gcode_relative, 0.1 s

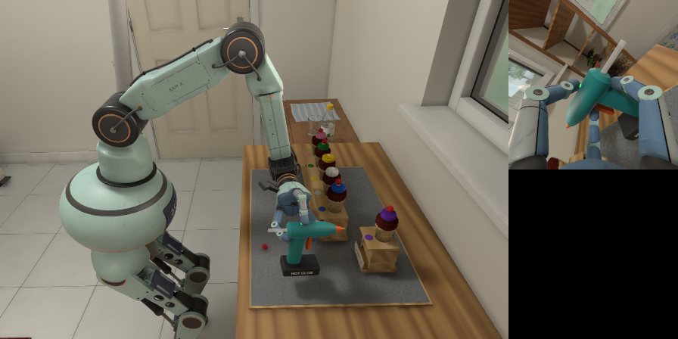R 419 -276 934, 8 -100 -5, -10 4 -99, 53, tips 0 -31 146, 32 18 147, -30 19 147. Base. Camera 305 -843 1487, 1 83 -56, 100 -3 -3

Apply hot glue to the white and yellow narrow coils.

G91 G1 X-2.3 Y-6.0 Z-14.9 A0.2 B-1.1 C-1.6 S37.7
